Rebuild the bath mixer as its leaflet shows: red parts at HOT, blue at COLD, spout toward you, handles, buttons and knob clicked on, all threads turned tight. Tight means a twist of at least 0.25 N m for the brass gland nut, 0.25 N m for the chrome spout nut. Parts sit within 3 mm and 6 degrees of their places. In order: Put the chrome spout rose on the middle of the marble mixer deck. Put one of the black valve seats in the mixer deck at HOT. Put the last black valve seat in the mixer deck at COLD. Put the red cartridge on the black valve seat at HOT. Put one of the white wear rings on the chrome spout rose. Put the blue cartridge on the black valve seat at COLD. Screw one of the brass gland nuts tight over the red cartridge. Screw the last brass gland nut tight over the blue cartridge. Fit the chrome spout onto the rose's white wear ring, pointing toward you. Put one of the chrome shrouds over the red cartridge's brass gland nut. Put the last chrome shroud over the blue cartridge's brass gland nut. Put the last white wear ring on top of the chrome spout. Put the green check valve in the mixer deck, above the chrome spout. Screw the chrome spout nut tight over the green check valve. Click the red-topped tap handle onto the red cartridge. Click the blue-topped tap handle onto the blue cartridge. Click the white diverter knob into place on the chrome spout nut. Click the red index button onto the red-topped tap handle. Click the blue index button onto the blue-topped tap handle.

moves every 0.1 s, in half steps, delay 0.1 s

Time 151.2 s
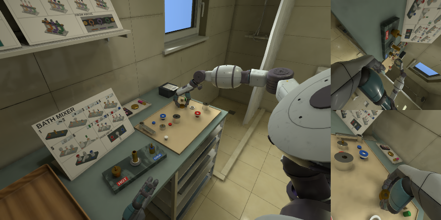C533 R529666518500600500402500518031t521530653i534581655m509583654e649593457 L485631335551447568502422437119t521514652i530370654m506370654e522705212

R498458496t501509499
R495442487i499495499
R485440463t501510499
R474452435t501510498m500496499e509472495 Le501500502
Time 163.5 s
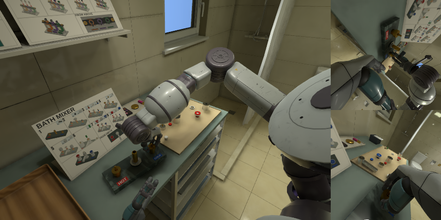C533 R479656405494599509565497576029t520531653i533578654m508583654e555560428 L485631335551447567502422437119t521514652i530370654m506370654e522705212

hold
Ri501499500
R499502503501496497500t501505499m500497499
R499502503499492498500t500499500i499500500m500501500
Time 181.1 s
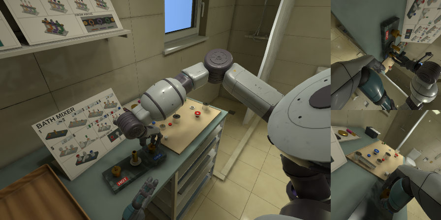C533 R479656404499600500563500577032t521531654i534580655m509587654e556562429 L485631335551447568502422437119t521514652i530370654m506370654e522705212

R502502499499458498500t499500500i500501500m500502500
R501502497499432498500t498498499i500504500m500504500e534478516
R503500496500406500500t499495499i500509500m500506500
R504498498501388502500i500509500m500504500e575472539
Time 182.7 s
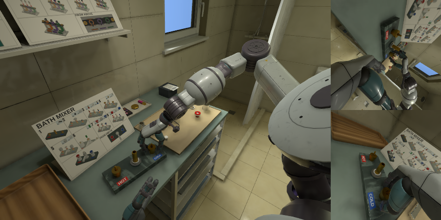C533 R481656403501600501400501491044t521526653i534590655m509591654e603558450 L485631335551447568502422437119t521514652i530370654m506370654e522705212

R499500503496444502500e522602536
R502502504498446501500e515608533
R502500504498444501500
R500500500498438501500
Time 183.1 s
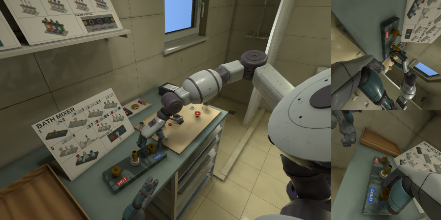C533 R481656403500600500411500455044t521526653i534590655m509591654e606577456 L485631335551447568503422437119t521514652i530370654m506370654e522705212

R498500501498432501500
R499502503500428500500e459558499
R497500504499418498500
R497500504499406498500e421542483
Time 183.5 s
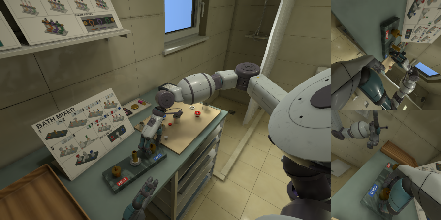C533 R482656404500600500442500419044t521526653i534590655m509591654e599590456 L485631335551447568502422437119t521514652i530370654m506370654e522705212

R496502502499394498500
R496502502500386500500e390520464
R496500502500384500500m501499500
R495498503502384499500e386484448
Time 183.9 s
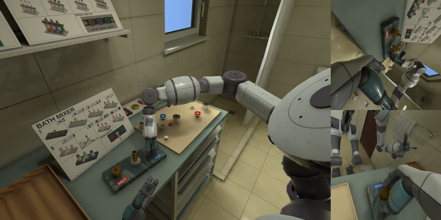C533 R482656405498600499522499403044t521526653i534590655m509591654e580596450 L485631335551447568502422437119t521514652i530370654m506370654e522705212

R494500501504384498500m500499500e390478443
R493498499504382498500e401474442
R495500498503398496500
R497498499504440498500
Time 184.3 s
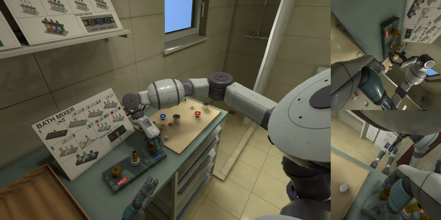C533 R481656405499600498581500441044t521526653i534590655m509590654e561593441 L485631335551447568502422437119t521514652i530370654m506370654e522705212

hold
hold
hold
R497502499502502499500t500502500i500497500m500498500e495484496
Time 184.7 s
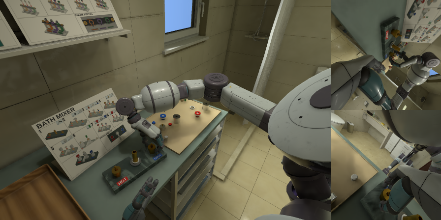C533 R481656405500600500589500455044t521526653i534590655m509590654e560592440 L485631335551447568502422437119t521514652i530370654m506370654e522705212

R497502499502504499500t500504500i500494500m500495500e498480496
R500500500500506500500e502478499
R503500501500506500500t500504500i500494500m500501500e502480499
R501498502500506500500i500494500m500502500e502484499
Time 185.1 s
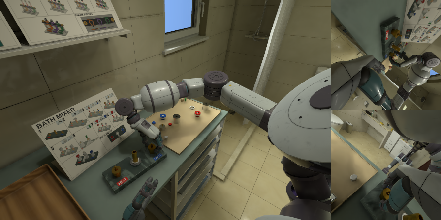C533 R481656405500600500588500452036t522529653i534585655m509587655e559588439 L485631335551447568502422437119t521514652i530370654m506370654e522705212

R498498501500506500500t500503501i500494500m500502500
R500502500500506500500t500503501i500494500
R500502500500510500500t500504500i499500500
R500502500500522500500t500503499i499497499m500498499
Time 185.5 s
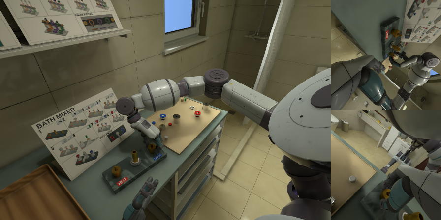C533 R481656405500600500586500448033t522532654i534580655m509589655e560587439 L485631335551447568502422437119t521514652i530370654m506370654e522705212

R500502500500538500500t500509497i499494498m500495498
R502500499498568501500t501514496i499490497m500492498e548506531
R504500498499598503500t501515496i498490497m500492498
R502498499499616503500
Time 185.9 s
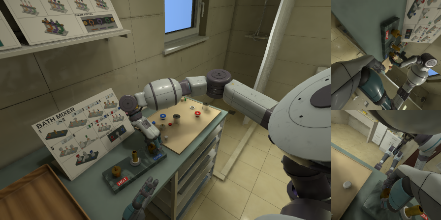C533 R481656405500600501562500421028t522535653i535579655m509588654e569589445 L485631335551447568502422437119t521514652i530370654m506370654e522705212

R501498497498620501500e610506552
R499500498498620501500e615486545
R497500499499618503500
R497498499500606504500e601462528 Le504498500
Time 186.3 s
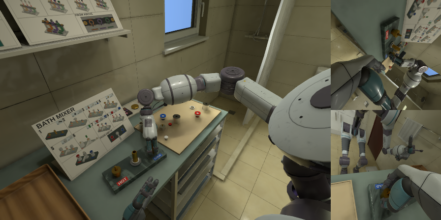C533 R482656404502600501483502402028t522535653i534579655m509587654e591587453 L485631335551447568503422437119t521514652i530370654m506370654e523705212

R496500502498594505500e581450516 Le500504500
R495500503500584504500
R496500505500572504500
R496500505500560504500e526428489
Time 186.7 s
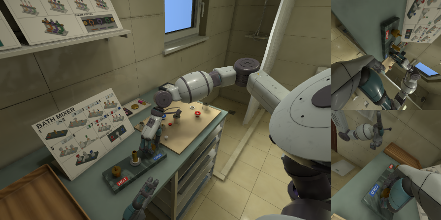C533 R482656403501600500427501432028t523535653i534579655m509587654e603575455 L485631335551447568502422437119t521514652i530370654m506370654e523705212

R497500506501554502500
R497500506503552501500
R497500506503552501500
R497500506503550501500e493446479
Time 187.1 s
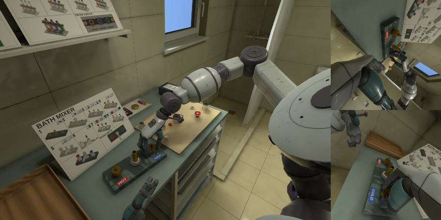C533 R481656402501600499407500464028t523535653i534579655m509587654e603559450 L485631335551447567502422437119t521514652i530370654m506370654e522705212

R497500506503550501500e501492497
R498500508503550501500e504530512
R498500508503550501500e503550519
R497500506503554501500t498513496e495564521
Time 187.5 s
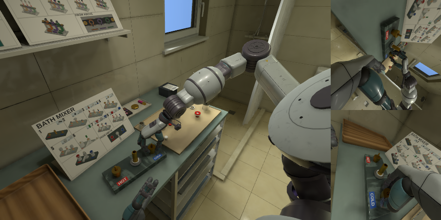C533 R481656402500600499400500498028t523535653i534579655m509587654e603562451 L485631335551447568502422437119t521514652i530370654m506370654e522705212

R498500508503570501500e478562514
R498500508504586500500
R496500509504598498500
R498500508504608498500e396488463
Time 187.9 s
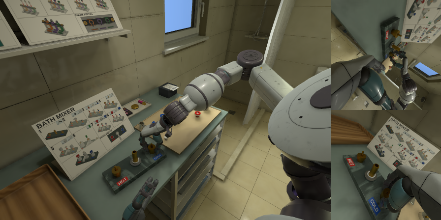C533 R480656402500600498412501548028t522534652i534579655m509587654e595570451 L485631335551447568502422437119t521514652i530370654m506370654e522705212

R498500510504616498500e383482451
R500500509505620497500e376484442
R500500509504622495500e379484435
R502500508504622495500e392492438
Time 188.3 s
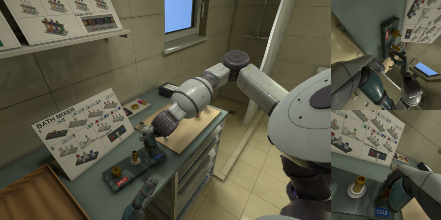C533 R479657403498600498474502597028t522533653i534578654m509586654e572567442 L485631335551447567502422437119t521514652i530370654m506370654e522705212

R504500507504622495500e402480432
R506500506503622494500e416462427
R505498504503596494500e440468444
R505498502502550495500
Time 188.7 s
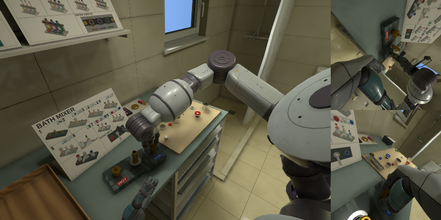C533 R479657404498600499556502583028t522533653i534577654m509585653e556562430 L485631335551447567502422437119t521514652i530370654m506370654e522705212

R504498500501514497500
Rt500516497i499493499m500496499
hold
Rt500508498i500497499m500498499
